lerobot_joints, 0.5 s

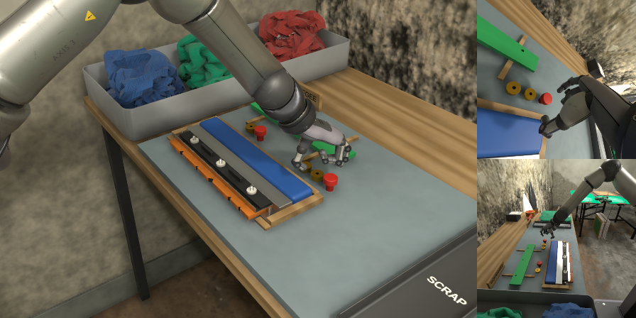R joints 132 10 0 94 -87 -16 97, 591 -241 73, 0 0 -100, 91 -42 0, 36, tips 13 6 96, 13 74 98, 5 37 63, -8 34 55. Torso joints 748. Base. Camera 85 -756 582, 44 69 -57, 83 -55 -3
{"j1.pos": 131.9, "j2.pos": 10.4, "j3.pos": 0.1, "j4.pos": 93.9, "j5.pos": -87.2, "j6.pos": -15.9, "j7.pos": 96.6, "grip.pos": 45, "thumb_x.pos": 12.9, "thumb_y.pos": 6.2, "thumb_z.pos": 96.0, "index_x.pos": 12.8, "index_y.pos": 74.0, "index_z.pos": 98.2, "middle_x.pos": 5.1, "middle_y.pos": 36.5, "middle_z.pos": 62.7, "ring_x.pos": -8.2, "ring_y.pos": 33.8, "ring_z.pos": 55.5, "t1.pos": 747.8, "forward.pos": 0.0, "left.pos": 0.0, "turn_left.pos": 0.0}

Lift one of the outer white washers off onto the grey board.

{"j1.pos": 139.8, "j2.pos": -3.7, "j3.pos": 2.3, "j4.pos": 114.5, "j5.pos": -87.5, "j6.pos": -28.2, "j7.pos": 135.1, "grip.pos": 22, "thumb_x.pos": 14.2, "thumb_y.pos": 17.8, "thumb_z.pos": 90.3, "index_x.pos": 13.5, "index_y.pos": 58.7, "index_z.pos": 91.5, "middle_x.pos": 4.9, "middle_y.pos": 37.1, "middle_z.pos": 63.3, "ring_x.pos": -8.2, "ring_y.pos": 33.8, "ring_z.pos": 54.9, "t1.pos": 747.2, "forward.pos": -0.1, "left.pos": 0.1, "turn_left.pos": 0.0}
